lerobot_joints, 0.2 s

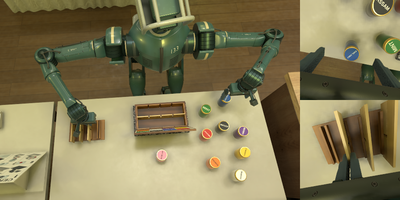R joints 117 83 -121 116 -89 85 -147, 368 -391 816, 0 0 -100, 0 -100 0, 4. L joints 144 87 -125 128 104 -103 42, 308 359 918, 0 0 -100, 0 -100 0, 110. Torso joints 257. Base. Camera 682 -87 1929, -36 2 -93, 7 100 0
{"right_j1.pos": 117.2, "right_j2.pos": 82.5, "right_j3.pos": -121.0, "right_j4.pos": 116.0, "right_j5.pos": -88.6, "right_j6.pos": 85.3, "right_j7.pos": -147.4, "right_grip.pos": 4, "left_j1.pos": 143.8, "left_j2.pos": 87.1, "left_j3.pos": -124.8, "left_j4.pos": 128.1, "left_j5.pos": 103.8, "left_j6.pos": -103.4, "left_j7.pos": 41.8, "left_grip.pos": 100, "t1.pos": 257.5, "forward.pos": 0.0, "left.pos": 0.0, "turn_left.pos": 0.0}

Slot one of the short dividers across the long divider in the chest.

{"right_j1.pos": 120.6, "right_j2.pos": 82.1, "right_j3.pos": -116.4, "right_j4.pos": 115.8, "right_j5.pos": -84.7, "right_j6.pos": 92.1, "right_j7.pos": -147.0, "right_grip.pos": 0, "left_j1.pos": 143.8, "left_j2.pos": 87.2, "left_j3.pos": -124.8, "left_j4.pos": 128.1, "left_j5.pos": 103.8, "left_j6.pos": -103.4, "left_j7.pos": 41.8, "left_grip.pos": 100, "t1.pos": 257.5, "forward.pos": -0.2, "left.pos": -0.2, "turn_left.pos": 0.0}
